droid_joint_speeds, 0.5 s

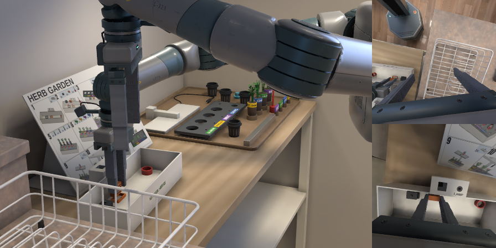R joints 84 0 -92 54 -94 84 71, 723 49 52, 0 0 -100, -28 -96 0, 35. L joints 113 53 -95 87 103 -104 35, 624 400 331, 0 0 -100, 0 100 0, 128. Torso joints 719. Base. Camera 440 1409 697, 7 -94 -33, -100 -7 -2

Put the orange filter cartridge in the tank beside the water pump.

[-0.01, 0.00, 0.01, 0.00, 0.01, 0.00, -0.02, 0.77, 0.00, 0.00, 0.00, 0.00, 0.00, 0.00, 0.00, 0.00, 0.000, 0.000, 0.000, 0.000]
